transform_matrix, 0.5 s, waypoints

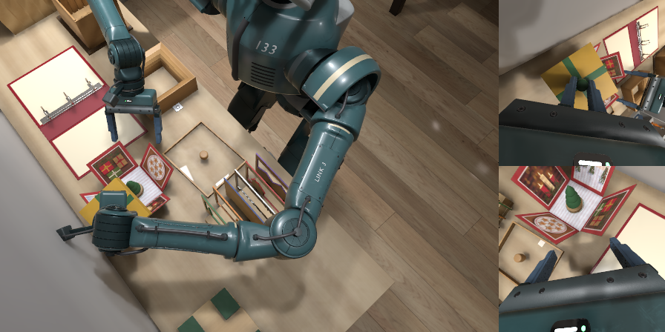R 417 -77 71, 37 43 -82, 76 -65 0, 100. L 562 96 148, 2 -51 -86, -59 -70 41, 21. Base. Camera 494 489 993, -25 -33 -91, -79 62 -1
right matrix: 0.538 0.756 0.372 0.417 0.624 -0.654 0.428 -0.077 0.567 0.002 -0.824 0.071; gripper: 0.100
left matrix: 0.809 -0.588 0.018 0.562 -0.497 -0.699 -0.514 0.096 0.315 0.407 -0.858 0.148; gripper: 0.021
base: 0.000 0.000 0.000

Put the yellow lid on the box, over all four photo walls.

right matrix: 0.540 0.752 0.379 0.421 0.616 -0.660 0.430 -0.069 0.574 0.002 -0.819 0.078
left matrix: 0.807 -0.590 0.021 0.558 -0.495 -0.695 -0.522 0.090 0.322 0.411 -0.853 0.124; gripper: 0.014
